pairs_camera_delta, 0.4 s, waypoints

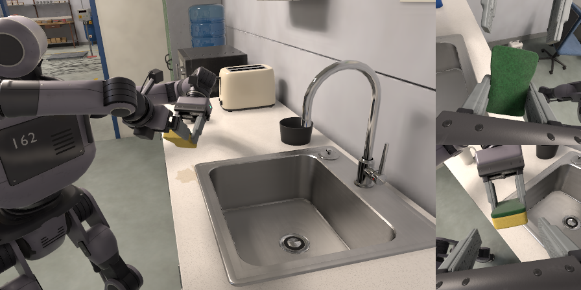R -127 -34 821, 28 28 92, 94 11 -32, 94. L -94 -23 910, -24 85 -47, -94 -9 33, 55. Camera 1426, -5 -91 -41

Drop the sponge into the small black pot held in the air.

R: position x=+14 y=+7 z=+36 rotation rx=+0.0 ry=+0.5 rz=+0.1 | L: position x=+0 y=+0 z=+0 grip=-1
